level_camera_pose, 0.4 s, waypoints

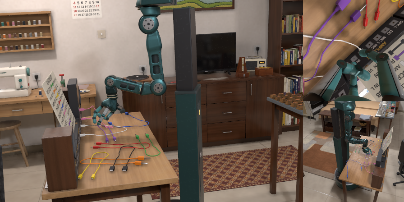R -319 543 1828, -53 76 -37, -62 -65 -44, 37, tips 0 30 107, 22 13 152, -22 13 153. Base. Camera 628, -1 23 97, 100 5 0
R420636707447576463438435456037t500500500i500500500m500500500 B500500500

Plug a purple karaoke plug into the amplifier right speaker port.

R424639701469579447461438432037
